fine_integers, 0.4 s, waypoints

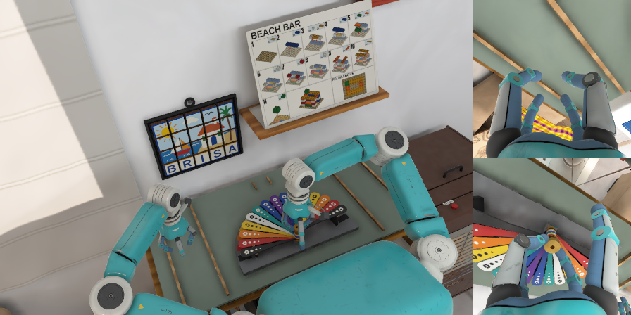R 346 -12 96, -1 3 -100, 31 95 3, 18, tips 0 -16 123, 76 0 122, 0 16 123, -76 0 122. L 449 336 85, 0 0 -100, -3 -100 0, 45, tips 0 29 123, 30 0 123, 0 -29 123, -29 0 123. Base. Camera -361 352 1061, 73 -21 -64, -36 -93 -11
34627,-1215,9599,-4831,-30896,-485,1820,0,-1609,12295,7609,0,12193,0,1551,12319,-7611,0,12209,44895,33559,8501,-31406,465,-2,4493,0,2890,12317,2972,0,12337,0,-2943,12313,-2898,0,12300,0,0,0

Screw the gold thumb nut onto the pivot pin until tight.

34714,-1120,9441,-4830,-30890,-487,314,0,-683,11842,7669,0,12147,0,226,11696,-7601,0,12215,44898,33560,8494,-31407,466,1,4505,0,2898,12316,2960,0,12343,0,-2864,12321,-2919,0,12296,51,-4,9
